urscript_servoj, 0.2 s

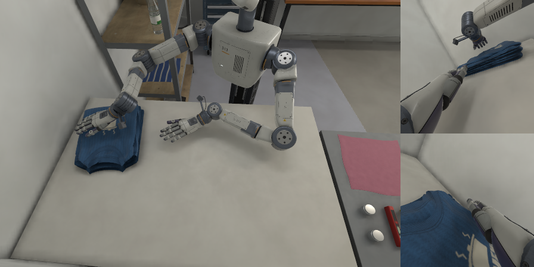R joints 74 34 -68 73 20 -84 75, 753 -324 859, 23 -21 -95, 72 -62 31, 30, tips 55 104 74, 27 143 97, 4 154 102, -17 145 97, -40 123 85. L joints 63 31 -87 118 -2 -57 87, 531 -60 805, 41 -40 -82, -78 30 -54, 29, tips 55 -104 75, 27 -141 100, 5 -153 102, -18 -144 97, -40 -122 85. Torso joints 544. Base. Camera 891 364 1641, -43 -33 -84, -58 81 -2
servoj([1.2935, 0.5931, -1.1864, 1.2802, 0.3522, -1.4631, 1.3125]) # right
rq_move(177) # right
set_thumb([0.055, 0.104, 0.074]) # right
set_index([0.027, 0.143, 0.097]) # right
set_middle([0.004, 0.154, 0.102]) # right
set_ring([-0.017, 0.145, 0.097]) # right
set_little([-0.040, 0.123, 0.085]) # right
servoj([1.0933, 0.5347, -1.5142, 2.0652, -0.0310, -1.0031, 1.5123]) # left
rq_move(179) # left
set_thumb([0.055, -0.104, 0.075]) # left
set_index([0.027, -0.141, 0.100]) # left
set_middle([0.005, -0.153, 0.102]) # left
set_ring([-0.018, -0.144, 0.097]) # left
set_little([-0.040, -0.122, 0.085]) # left
set_torso([0.544])
set_base([0.000, 0.000, 0.0000])

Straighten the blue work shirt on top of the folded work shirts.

servoj([1.2733, 0.5592, -1.1998, 1.2483, 0.2978, -1.4704, 1.3713]) # right
set_middle([0.004, 0.153, 0.103]) # right
set_little([-0.040, 0.122, 0.085]) # right
set_index([0.027, -0.144, 0.095]) # left
set_middle([0.005, -0.153, 0.103]) # left
set_base([0.000, 0.000, -0.0001])
